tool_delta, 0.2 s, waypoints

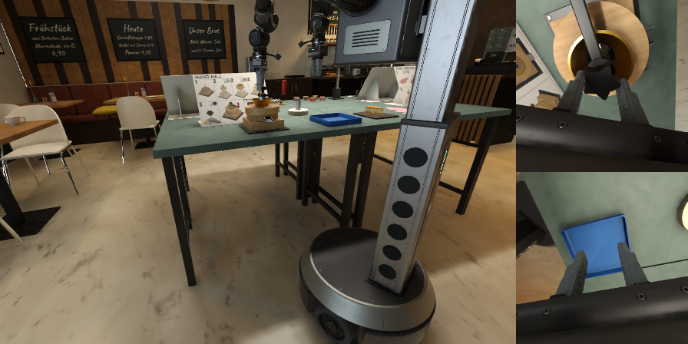R 294 18 1275, 0 100 0, -29 0 96, 42. L 10 71 1198, 0 100 0, -24 0 -97, 41. Base. Camera 1049, -1 40 92, 100 4 0

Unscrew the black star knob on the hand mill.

R499500500500500500500 L503498499500500464490 B500500500
